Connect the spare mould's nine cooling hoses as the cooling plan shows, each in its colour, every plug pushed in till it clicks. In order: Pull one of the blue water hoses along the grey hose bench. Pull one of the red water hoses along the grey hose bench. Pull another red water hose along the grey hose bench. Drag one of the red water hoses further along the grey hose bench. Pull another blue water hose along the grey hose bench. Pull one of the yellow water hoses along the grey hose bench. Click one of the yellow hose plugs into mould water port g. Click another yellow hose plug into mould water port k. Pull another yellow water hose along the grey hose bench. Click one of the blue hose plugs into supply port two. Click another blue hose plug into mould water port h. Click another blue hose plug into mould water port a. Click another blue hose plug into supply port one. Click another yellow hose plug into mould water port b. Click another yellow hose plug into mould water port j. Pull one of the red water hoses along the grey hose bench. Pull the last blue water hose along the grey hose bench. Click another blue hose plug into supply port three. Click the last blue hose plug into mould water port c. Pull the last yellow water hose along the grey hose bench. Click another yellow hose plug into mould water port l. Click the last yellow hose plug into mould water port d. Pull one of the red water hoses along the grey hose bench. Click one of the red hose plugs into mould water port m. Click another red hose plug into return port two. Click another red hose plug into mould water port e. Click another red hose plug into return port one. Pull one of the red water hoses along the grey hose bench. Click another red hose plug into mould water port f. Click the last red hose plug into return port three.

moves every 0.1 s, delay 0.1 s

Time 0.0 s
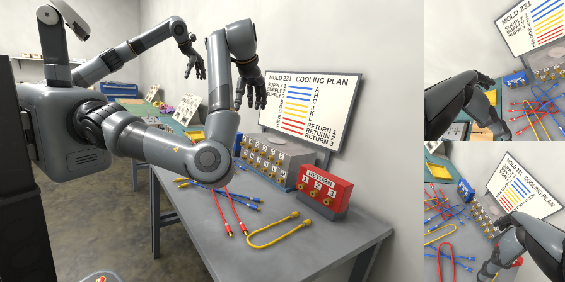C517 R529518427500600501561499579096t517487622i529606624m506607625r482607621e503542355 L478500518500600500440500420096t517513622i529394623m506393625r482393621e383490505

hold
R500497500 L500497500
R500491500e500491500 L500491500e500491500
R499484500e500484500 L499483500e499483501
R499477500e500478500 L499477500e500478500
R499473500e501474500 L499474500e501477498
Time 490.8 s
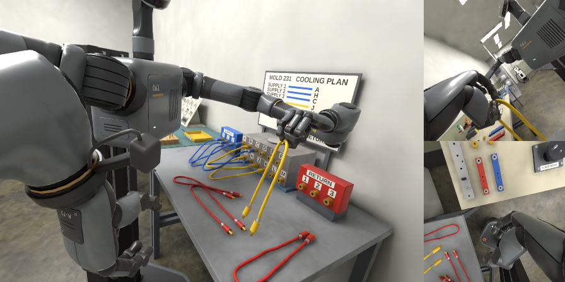C517 R480552316534550580480587454048t517515624i526579625m506579625r487540566e387488323 L549533382438571467563570534000t518464607i524448609m506455564r486458556e542516469

L503489502499500501500
L502493501499500501500
hold
L500499500
hold
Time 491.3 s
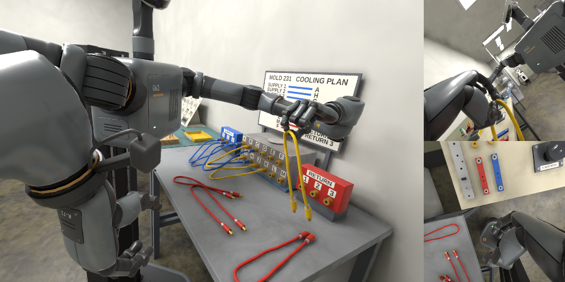C517 R480552316534550580480587454048t517515624i526579625m506579625r487540566e387488323 L551529382437570466561572533000t518464607i524448609m506455564r486458556e542515469

hold
hold
hold
hold
hold
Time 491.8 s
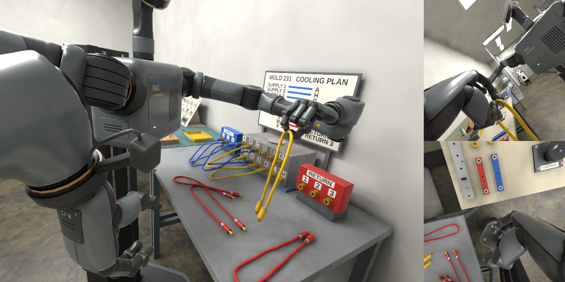C517 R480552316534550580480587454048t517515624i526579625m506579625r487540566e387488323 L551528382437570466561572533000t518464607i524448609m506455564r486458556e542515468

hold
hold
hold
hold
hold
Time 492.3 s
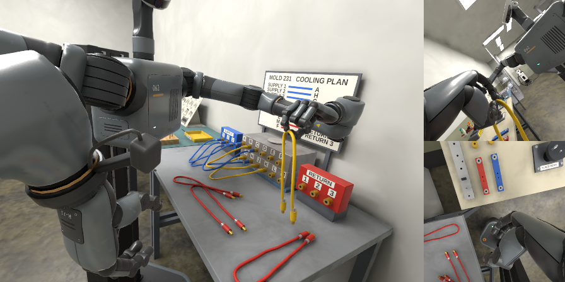C517 R480552316534550580480587454048t517515624i526579625m506579625r487540566e387488323 L551529382437570466561572533000t518464607i524448609m506455564r486458556e542515469

hold
hold
hold
hold
hold
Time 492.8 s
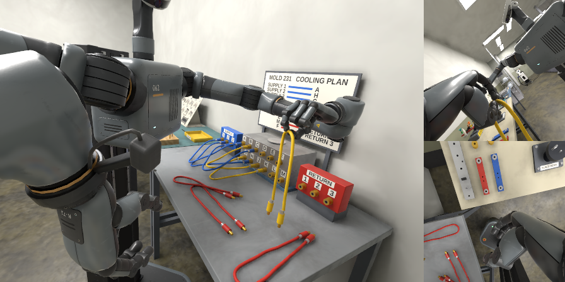C517 R480552316534550580480587454048t517515624i526579625m506579625r487540566e387488323 L551529382437570466561572533000t518464607i524448609m506455564r486458556e542515469

hold
hold
hold
hold
hold
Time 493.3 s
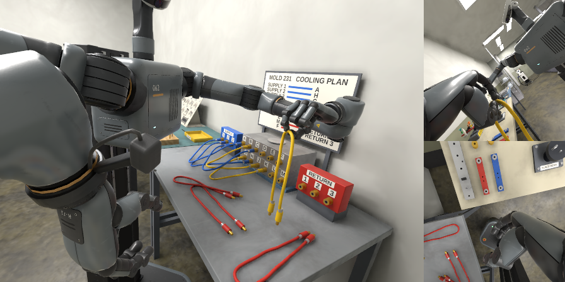C517 R480552316534550580480587454048t517515624i526579625m506579625r487540566e387488323 L551529382437570466561572533000t518464607i524448609m506455564r486458556e542515469

hold
hold
hold
hold
hold
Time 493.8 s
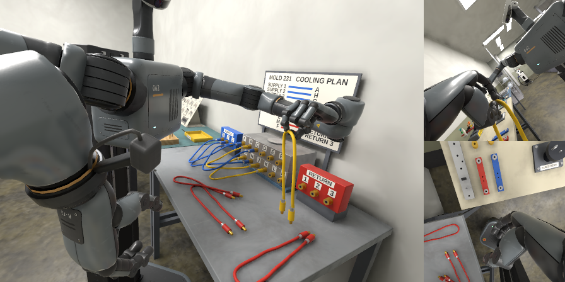C517 R480552316534550580480587454048t517515624i526579625m506579625r487540566e387488323 L551529382437570466561572533000t518464607i524448609m506455564r486458556e542515469

hold
hold
hold
hold
hold
